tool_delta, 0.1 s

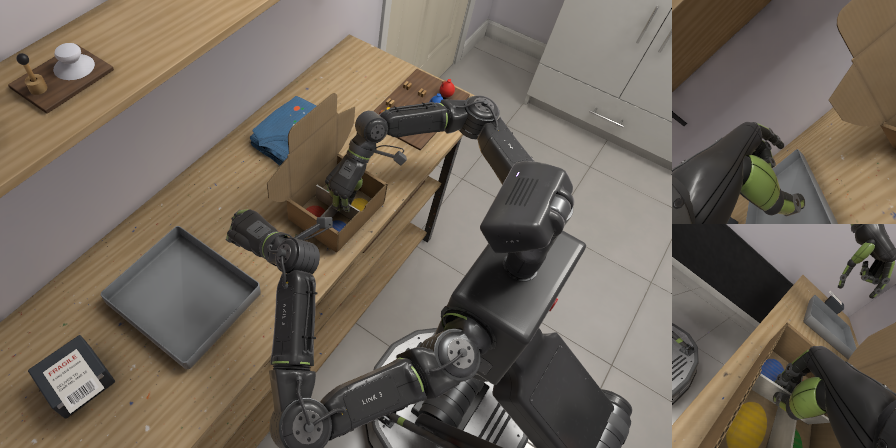R 60 1165 875, -2 100 -2, -61 -3 -80, 0, tips 15 38 124, 24 52 126, 6 52 125, -10 43 56, -22 42 51. L -161 1017 674, -30 91 29, 65 42 -63, 49, tips 15 -3 124, 15 -90 125, 6 -43 74, -10 -40 66, -22 -39 60. Base. Camera 2015, 2 82 57, 100 -3 0

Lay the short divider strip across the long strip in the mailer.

R500500500500500500502t500497500i500503500m500503500r500499500l501500501 L500500500t500500500i500500501m500500500l500500499 B500500500
